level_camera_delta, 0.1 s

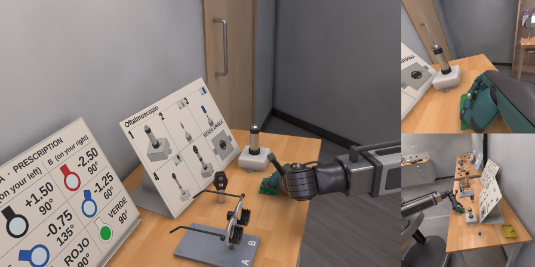R 170 625 929, -57 64 51, 67 0 74, 0, tips 18 37 104, 20 56 104, 6 33 80, -8 30 72, -17 31 63. Base. Camera 646, -2 44 90, 100 5 0

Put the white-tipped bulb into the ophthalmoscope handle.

R500492500t501502498i500496497m501499496r500499496l501500497 B500500500
